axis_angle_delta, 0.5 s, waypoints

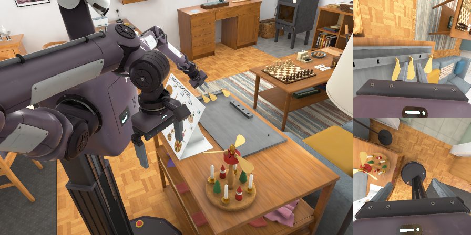R 292 -163 1242, 0 0 -100, -50 -87 0, 110. L 262 832 867, 41 35 -84, 70 47 54, 21. Base. Camera 462 -595 1651, -23 79 -57, 97 22 -9

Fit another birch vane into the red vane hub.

left position: 2.1 1.5 -4.3; rotation: -0.19 0.20 -0.96 1.1
base: 0.0 0.0 0.0
